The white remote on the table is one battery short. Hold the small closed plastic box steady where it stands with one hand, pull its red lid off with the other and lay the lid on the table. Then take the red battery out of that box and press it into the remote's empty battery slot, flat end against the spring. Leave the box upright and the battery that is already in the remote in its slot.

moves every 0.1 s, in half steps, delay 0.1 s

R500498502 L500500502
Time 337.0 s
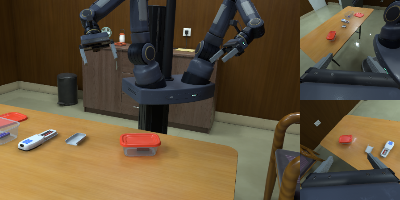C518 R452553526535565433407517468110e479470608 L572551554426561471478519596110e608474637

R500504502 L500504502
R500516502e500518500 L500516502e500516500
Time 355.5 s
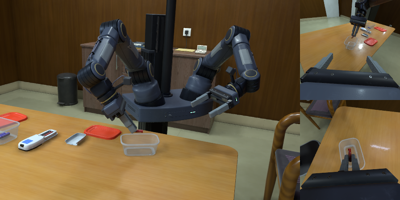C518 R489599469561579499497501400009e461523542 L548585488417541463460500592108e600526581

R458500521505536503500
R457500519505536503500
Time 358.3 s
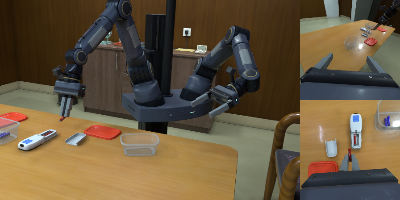C518 R420602500486592462407501537009e464501574 L548585488417541463460500591108e600526580

R486498512
R495498505500504500500
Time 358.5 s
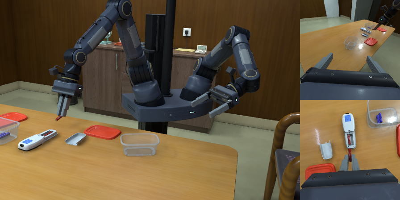C518 R417603502482592465411500545009e464501573 L548585488417541463460500591108e600526580

hold
hold
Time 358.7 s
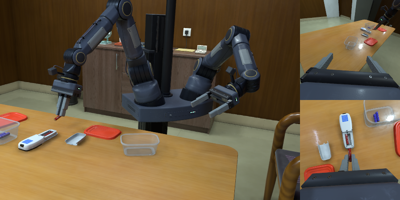C518 R416603503481592465412500547009e464501573 L548585488417541463460500591108e600526580

hold
hold
R500498502
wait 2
R490508484500498500500e488510478
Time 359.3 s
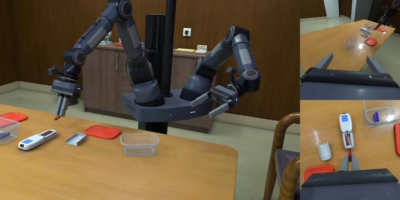C518 R416603503481592465412500547009e464501573 L548585488417541463460500592108e600526580

R479520466500494500500e483524457
R471530456500490500500
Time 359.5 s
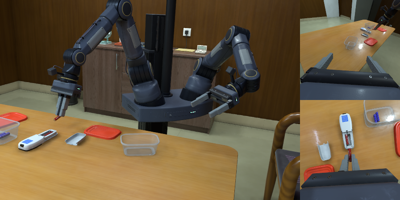C518 R415603501482592465411500546009e463502572 L548585488417541463460500592108e600526580

R473530457500490500500
R477524466498492500500
